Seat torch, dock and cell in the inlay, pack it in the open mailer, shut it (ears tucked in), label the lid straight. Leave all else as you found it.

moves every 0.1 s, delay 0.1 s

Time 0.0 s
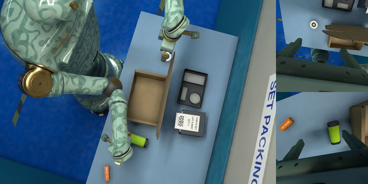C579 R478783238500600501532499595110e465756302 L525739341499600500467500406110e516688413

hold
L501503510499508499500
L502508525498520498500
R499499501 L504513533497528498500
L504517531497531498488
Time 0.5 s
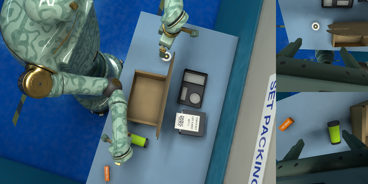C579 R478783238500600501532499595110e465756302 L526742349501600497445498416110e516694422

L504523522497533497500
L505530513497534497489
L505536507496535497500
L505539502496536497489e498546508
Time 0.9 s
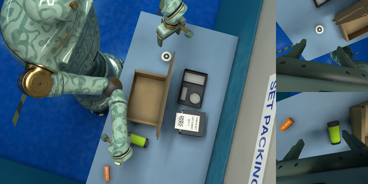C579 R478783238500600501532499595110e465756302 L528754356502600490412497453087e516709432

L505540499496536497500
L504540498497536497500
L503529499497526497500
L501513500498512498500
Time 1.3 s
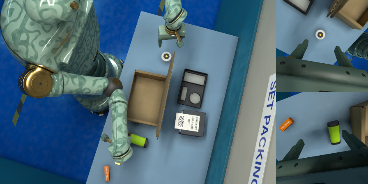C579 R478783238500600501532499595110e465756302 L530770355500599485400499499076e514726434

hold
hold
R500500500
L500500500
R495495498498501503500
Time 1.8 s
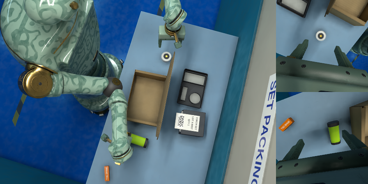C579 R478783238500600501532499595110e465756302 L530770355500599484400500502076e514727434

R475477490493505513500e504493497
R455458483487510524500
R445449479484512529500
R444447479483513530500
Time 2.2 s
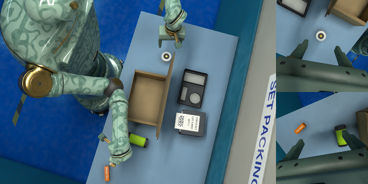C579 R466771233477597489538519590110e468753300 L530770355500599484400500501076e514727434

R444445479483513531500
R445444480483512531500
R445443481483512531500
R447443484483513531500
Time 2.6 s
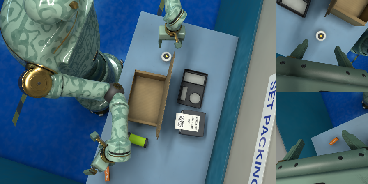C579 R443748225436573476536556574110e466754291 L530770355500599484400500501076e514727434

R453441492484515531500
R462439504484517529500
R475437521483520527500
R485437535483522526500
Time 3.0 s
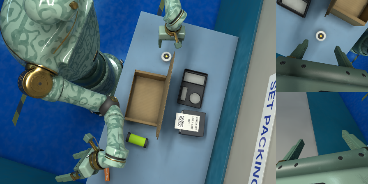C579 R425724223408534481521584551110e461758279 L530770355500599484400500501076e514727434

R491436543483523525500
R495437547482524524500
R499440550482526523500
R504446553482527522500
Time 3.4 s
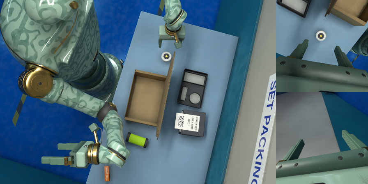C579 R422697241400499509501597524110e459757271 L530770355500599484400500501076e514727434

R513457559481528519500
R522468564479529516500
R530477568477531514500
R535486570475532512500
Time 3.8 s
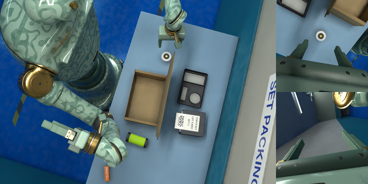C579 R429681266415484550481598499110e456754261 L530770355500599484400500501076e514727434

R539498567472533509500e493484473
R542509562470533506500
R545520556466533502500
R545528548462532499500
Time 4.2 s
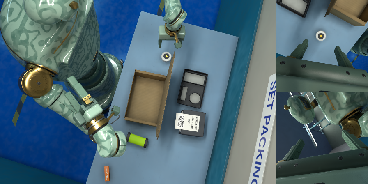C579 R446681293447504585463589473110e453745249 L530770355500599484400500501076e514727434

R540534535459529496500
R534535522456526493500
R525533508453522491500
R519530495452517491500
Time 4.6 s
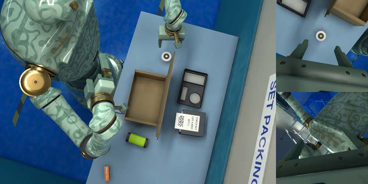C579 R462695307483559579451564441110e449722236 L530770355500599484400500501076e514727434

R520531481456511492500
R525534469463506493500
R530539461474501494500
R533543456483498496500
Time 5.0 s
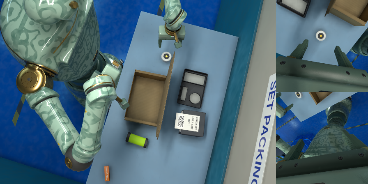C579 R471709298499594533448528419110e442703231 L530770356500599484400500501076e514727434

R531548452488496497500
R527551451491495497496
R520551452493495497500
R512549453493495498487
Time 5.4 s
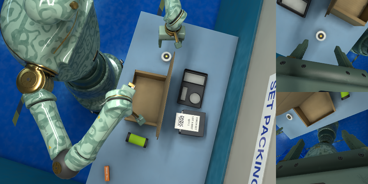C579 R484730279501598518454516413106e432707225 L530770355500599484400500501076e514727434

R505549453493495499500
R499549453493494500488
R496549453493494500500
R495549454493494500487
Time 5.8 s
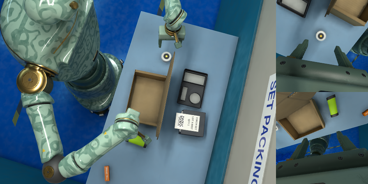C579 R485751259500600509461508408081e421713221 L530770355500599484400500501076e514727434

R494549454494494500500
R495544458494494500500
R496527474
R498509491
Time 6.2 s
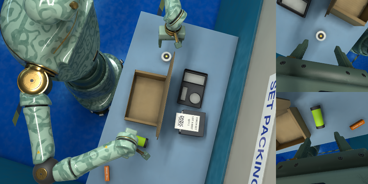C579 R483770241499600501469501405068e414718220 L530770355500599484400500501076e514727434

hold
hold
hold
hold
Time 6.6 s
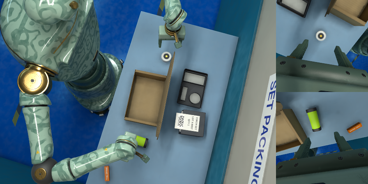C579 R483770240500600500469500405068e413718220 L530770355500599484400500501076e514727434

R500503500e501506500 L499502500
R500509500e501513499 L500509500500500501500e503503501
R500518500e502520498 L500518500e506507502
R501524500e502525497 L501524500e507513502
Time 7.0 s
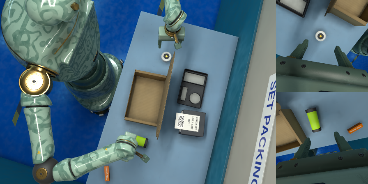C579 R483775240500600500469500405068e414722220 L530775355499599484400500501076e515728434

R500529500e502528497 L500529501e507518502
R500527500e502527497 L500527500e507519501
R499525500e502526497 L499524500e507520501
R499523500e502525497 L499522500e507519501
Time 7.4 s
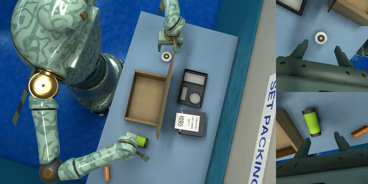C579 R484787240500600500469500405068e414734218 L530787355499599484400499501076e518737435

R500521500e502525497 L500521501e507518501
R500517500e502523497 L499518501e507515501
R499511501e501520497 L499512500e508511501
Re500511498 L499504500
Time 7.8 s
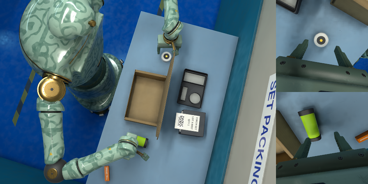C579 R484794240500600500469500405068e415744217 L530794355499599484400499501076e521743436

hold
L499498501
hold
hold
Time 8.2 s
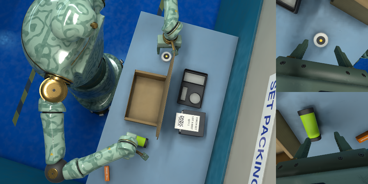C579 R483794240500600500469500405068e415745217 L530794355499599484400500501076e521743436

R508505506 L501510499501500499500
R516509511 L501519498
R519512513 L501524498
R517513511 L501522498
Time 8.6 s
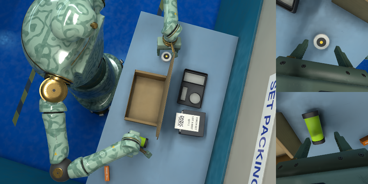C579 R489797244499600500469500405068e421747218 L530801355500599485400500501076e521747435

R511515508499500499500 L500521499
R506518505 L500519499
R502520502 L500512500
R501520501500500500472 L500504500500500500474
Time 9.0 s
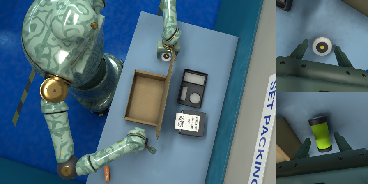C579 R492805246500600500469500405068e425751219 L531808354500599485400500502076e521751434

R500512500
R499504500
hold
R499498500 L499497500
R500484500500500500495 L499483500500500500497
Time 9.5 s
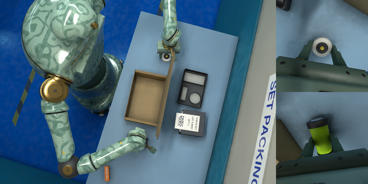C579 R492808246500600500469500405044e425753220 L531808354500599485400500501052e521751434

R500468500 L500469502500499500500
R499465500 L501465507500495500500
R499472501 L505472512500487500500
R500484501 L523484519500472500500
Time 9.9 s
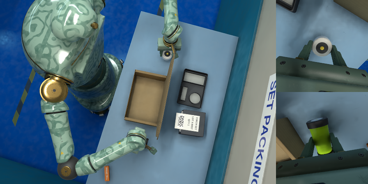C579 R492797246500600500469500405044e425747219 L531797356501599485400500496052e521743437

L541495524499458500500
R500499500 L550500525499452500500
L551501521500452500500
R499499500 L551500510500452500500
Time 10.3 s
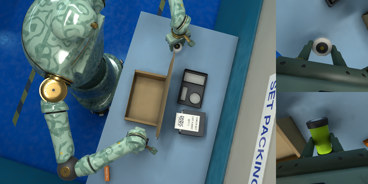C579 R492794246500600500469500405044e426747219 L548795365509599488420500440052e520740440

L551499499500452499500
L552499491500452499500
L548500487500456499500
L530499490500472499500
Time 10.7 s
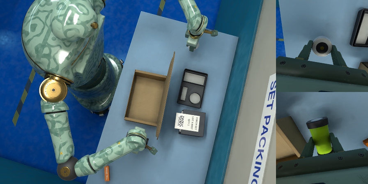C579 R492794246500600500469499405044e426747219 L570795365514599497478500403052e525737426

hold
hold
L499500500
B500500499
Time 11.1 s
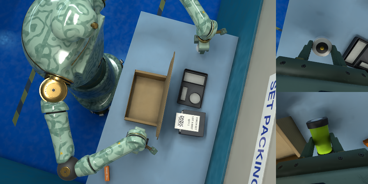C579 R492794246500600500469500405044e426747219 L575795363515599499494500400052e525737423

B500501491
B501503477
B502505461
B503507448
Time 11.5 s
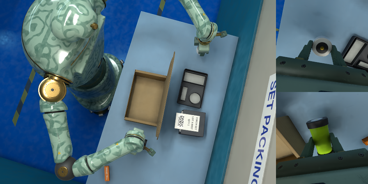C579 R488794243500600500465499406044e418747219 L576795356515599498489500401052e530737416

B504508437
B504509431
B504509429
B504509432
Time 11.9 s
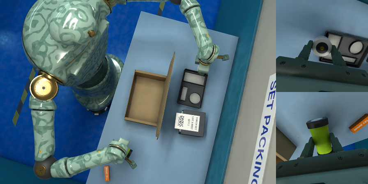C579 R467794232500600500448500415044e392747222 L575795327515599496471500404052e541737393

B504508439
B503507450
B502505464
B501502480
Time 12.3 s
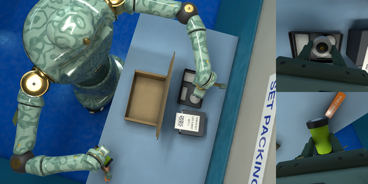C579 R447794226500600500434500425044e374747227 L569795301514599493455500411052e547737375

hold
hold
hold
hold
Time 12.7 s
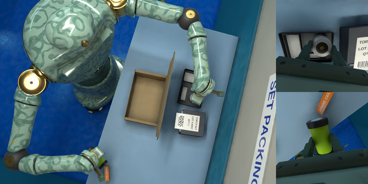C579 R445794225500600500433500426044e373747228 L568795298514599493453500412052e547737373

L499499500
hold
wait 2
L500498502500509500500
L500497503500516500500
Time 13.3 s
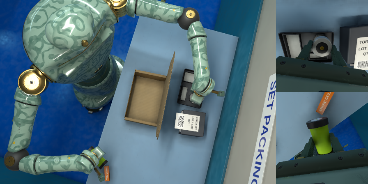C579 R445794225500600500433500426044e373747228 L568795298514599493452500412052e548737374

L500498503500512500500
hold
L499499500500501500500
hold
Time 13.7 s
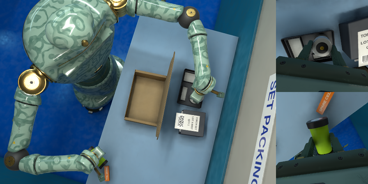C579 R445794225500600500433500426044e373747228 L568795299512599491440500420052e548738375

L499500501
L499507501
L498515501
L497518501
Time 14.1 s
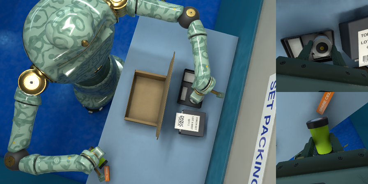C579 R445794225500600500433500426044e373747228 L568797299512599491440500420052e548740375

L497518501
L498515501
L499513501
L499510500
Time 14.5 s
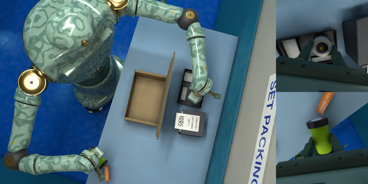C579 R445794225500600500433500426044e373747228 L567804299512599491440500420052e547743375

L499509500
hold
L500501501
hold
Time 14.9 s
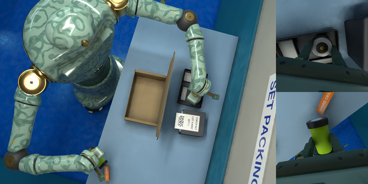C579 R445794225500600500433500426044e373747228 L567807299512599491440500420052e547745375

hold
L500500501500500500507
hold
L500500500
hold
